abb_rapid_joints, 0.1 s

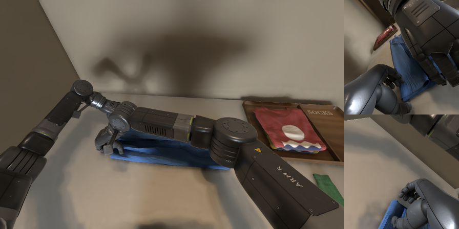R joints 77 -16 -88 63 78 -55 -11, 392 276 808, 0 -7 -100, 3 100 -7, 46, tips 15 17 124, 21 77 126, 4 77 126, -12 78 122, -28 80 110. L joints 53 41 -35 66 97 -89 -79, 526 275 806, 0 -14 -99, -1 99 -14, 45, tips 14 -17 125, 21 -77 125, 4 -77 125, -13 -78 122, -28 -80 110. Torso joints 242. Base. Head 6 41. Camera 120 12 1331, 69 7 -72, 10 -100 -1
T_ROB_R: MoveAbsJ [77.4,-16.3,-88.4,63.3,77.8,-55.3,-10.8], vmax, fine, tool0;
T_ROB_R: g_MoveTo 45.8;
T_ROB_R: Set_thumb [14.7,16.6,124.4];
T_ROB_R: Set_index [21.0,77.4,125.6];
T_ROB_R: Set_middle [3.8,77.5,125.5];
T_ROB_R: Set_ring [-12.4,77.7,121.7];
T_ROB_R: Set_little [-27.8,79.8,109.7];
T_ROB_L: MoveAbsJ [53.4,40.8,-35.2,65.8,96.9,-89.3,-79.3], vmax, fine, tool0;
T_ROB_L: g_MoveTo 45.3;
T_ROB_L: Set_thumb [14.4,-16.7,124.6];
T_ROB_L: Set_index [20.9,-77.0,125.4];
T_ROB_L: Set_middle [4.0,-77.1,125.4];
T_ROB_L: Set_ring [-12.6,-77.8,121.5];
T_ROB_L: Set_little [-27.8,-79.7,109.6];
Set_torso [242.2];
Set_base [0.0,0.0,0.0];
Set_head [5.6,41.4];

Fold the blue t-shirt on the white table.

T_ROB_R: MoveAbsJ [76.3,-16.3,-88.8,62.4,77.4,-54.6,-11.7], vmax, fine, tool0;
T_ROB_R: g_MoveTo 46.0;
T_ROB_R: Set_thumb [14.8,16.4,124.4];
T_ROB_R: Set_index [20.9,77.5,125.6];
T_ROB_R: Set_ring [-12.4,77.9,121.7];
T_ROB_R: Set_little [-27.8,80.0,109.6];
T_ROB_L: MoveAbsJ [52.5,40.3,-35.4,65.4,96.5,-88.4,-80.0], vmax, fine, tool0;
T_ROB_L: g_MoveTo 45.5;
T_ROB_L: Set_thumb [14.5,-16.5,124.6];
T_ROB_L: Set_index [20.9,-77.1,125.4];
T_ROB_L: Set_middle [4.0,-77.1,125.3];
T_ROB_L: Set_ring [-12.5,-77.5,121.5];
T_ROB_L: Set_little [-27.8,-79.9,109.5];
Set_head [5.7,41.4];
